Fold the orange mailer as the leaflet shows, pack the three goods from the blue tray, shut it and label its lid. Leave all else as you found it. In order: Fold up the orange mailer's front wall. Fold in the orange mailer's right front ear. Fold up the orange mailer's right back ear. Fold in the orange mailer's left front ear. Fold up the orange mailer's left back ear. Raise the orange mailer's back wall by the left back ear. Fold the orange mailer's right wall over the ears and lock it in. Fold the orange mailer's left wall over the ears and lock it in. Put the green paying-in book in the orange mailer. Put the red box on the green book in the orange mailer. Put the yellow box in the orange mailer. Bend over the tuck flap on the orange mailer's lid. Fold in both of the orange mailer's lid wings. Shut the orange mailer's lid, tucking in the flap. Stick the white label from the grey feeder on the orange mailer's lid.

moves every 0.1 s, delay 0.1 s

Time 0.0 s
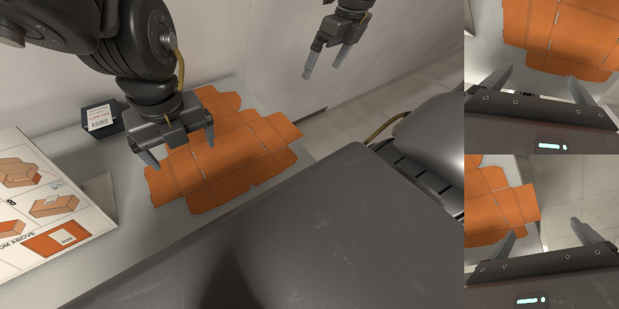C558 R569567365500600500588500547110e608484317 L478574298500600500588500547110e421486276 E471558

hold
B498500504
B493500516
B487500532
R499499498 L499499498 B481499546
R498498498 B475499558
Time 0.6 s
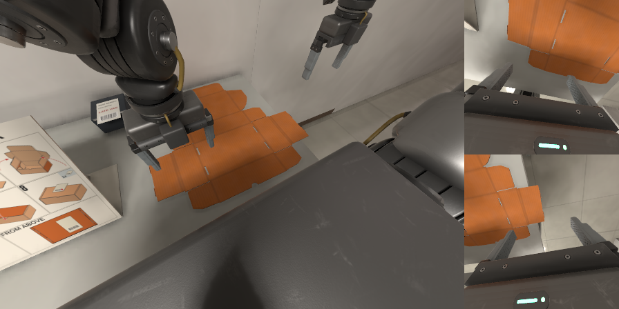C558 R569567365500600500588500547110e609484315 L478574298500600500588500547110e421486278 E471558

R498499499 B471498565
L500500498 B470498569
R500500500 L500500499 B470498570
B471498566
B473498561
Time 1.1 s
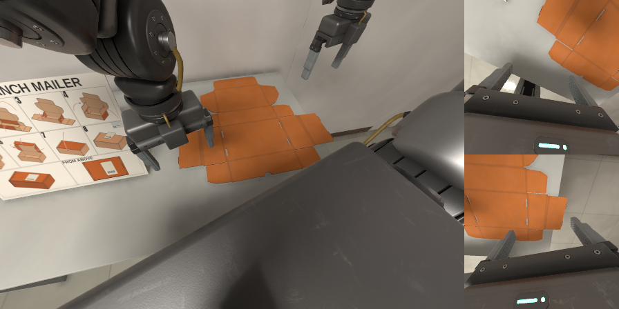C558 R569567365500600500588500547110e610484316 L477574298500600500588500547110e421486280 E471558

B478499550
R501500500 B484499537
B490499523
L501501502 B495500509
R501501501 B491500496
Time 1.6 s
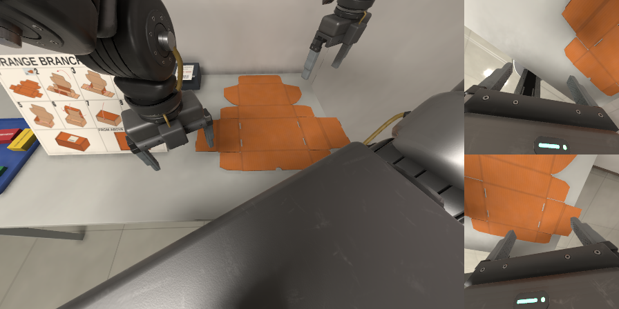C558 R569567365500600500588500547110e608484317 L477574298500600500588500547110e420486277 E471558

B479500485
R503499497 B465500476
L504497495 B453501468
B445502463
R502499498 B441502461
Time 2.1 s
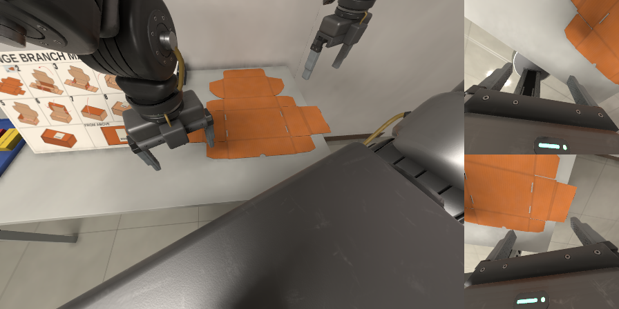C558 R569567365500600500588500547110e605484321 L478574298500600500588500547110e418486277 E471558

B441502463
B445502465
B452501469
R498500501 B462501476
B475500484
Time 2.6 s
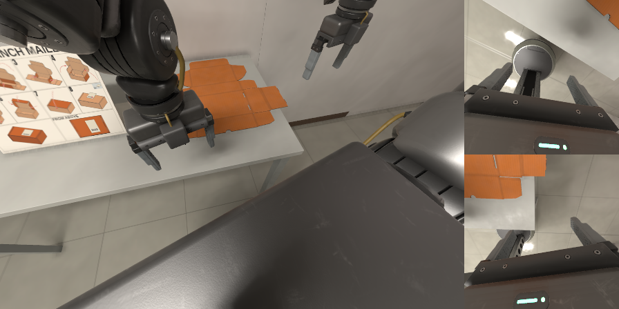C558 R569567365500600500588500547110e606485320 L478574299500600500588500547110e419486278 E471558

R496501503 B489500492
B503500492
L497501502 B515500480
L499501502 B525499464
R502501501 B533499451
